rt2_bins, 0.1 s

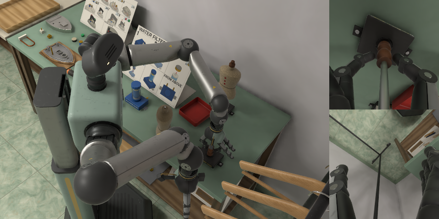R 345 -340 303, 0 1 -100, 0 100 1, 126, tips 0 -75 145, 23 74 147, 0 74 147, -23 74 147. L 537 14 74, 0 0 -100, -90 43 0, 30, tips 0 25 145, 23 -103 129, 0 -23 146, -23 -100 132. Base. Camera 192 -897 1381, 8 66 -74, 100 -8 4

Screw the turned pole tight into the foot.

0 128 128 128 128 128 128 0 128 128 128 128 128 128 128 128 128 128 128 128 128 128 128 128 128 127 203 128 125 128 128 128 128 128 130 128 128 128 128 128 128 128
